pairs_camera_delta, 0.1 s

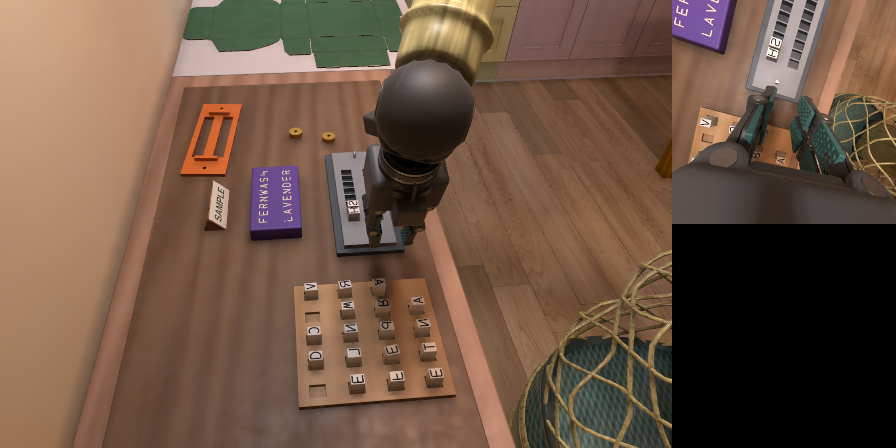R 69 -1 669, -4 43 90, 99 -8 8, 30. Camera 555, 1 -71 -70

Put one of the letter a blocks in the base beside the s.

position x=+20 y=+32 z=-31 rotation rx=+0.0 ry=-0.3 rz=-0.3
